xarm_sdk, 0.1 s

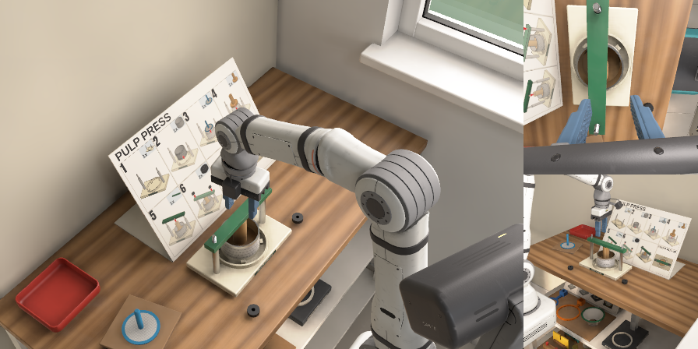R 484 -73 993, -1 0 -100, -99 -15 1, 46. Base. Camera -70 598 2061, 40 -54 -74, -80 -60 1
arm.set_servo_cartesian([483.7, -73.0, 992.7, 179.6, 0.0, -81.2])
arm.set_gripper_position(354)
base.move(0.0, 0.0, 0.0)

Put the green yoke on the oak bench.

arm.set_servo_cartesian([502.9, -89.9, 989.4, 179.6, 0.0, -87.2])
base.move(0.1, -0.1, 0.0)
